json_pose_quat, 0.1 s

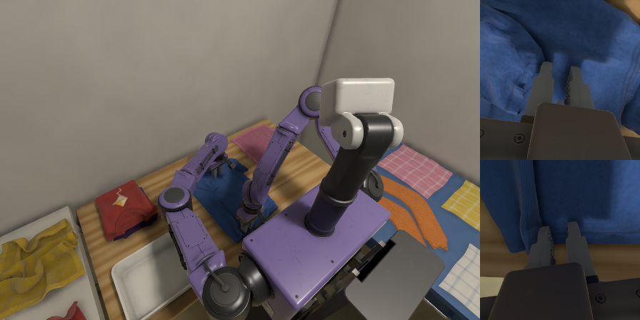R 279 20 25, -1 15 -99, 7 -99 -15, 18. L 580 -34 25, 10 1 -99, 8 -100 -1, 18. Base. Camera -39 302 865, 54 -42 -73, -60 -80 1
{"right": {"position": [0.279, 0.020, 0.025], "rotation": [0.075, -0.997, -0.036, 0.002], "gripper": 0.018}, "left": {"position": [0.580, -0.034, 0.025], "rotation": [0.005, -0.998, -0.040, -0.050], "gripper": 0.018}, "base": [0.000, 0.000, 0.000]}

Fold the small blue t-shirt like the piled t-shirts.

{"right": {"position": [0.286, 0.003, 0.045], "rotation": [0.032, -0.999, -0.036, 0.001], "gripper": 0.021}, "left": {"position": [0.578, -0.034, 0.046], "rotation": [0.002, -0.998, -0.040, -0.044], "gripper": 0.021}}
